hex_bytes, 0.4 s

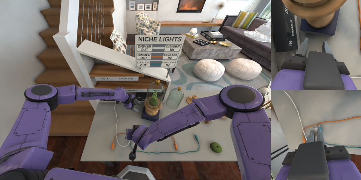R -27 602 208, -29 89 36, 95 31 0, 12. L 18 623 405, 55 83 7, -26 25 -93, 50. Base. Camera 675, 0 73 68, 100 0 0

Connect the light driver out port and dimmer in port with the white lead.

800800800800800800FFF8107FD876800800800768800800800
